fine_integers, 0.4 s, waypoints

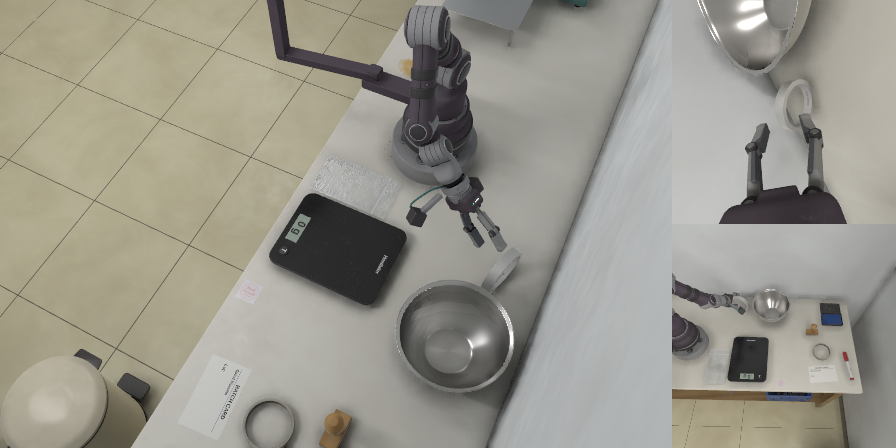R 217 179 122, 17 65 -74, -21 -71 -67, 40. Camera 759 216 1066, -42 -26 -87, -46 89 -4
21652,17928,12241,-23844,3348,-1139,4037

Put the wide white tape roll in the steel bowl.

22699,20246,12849,-28966,4272,-447,4039
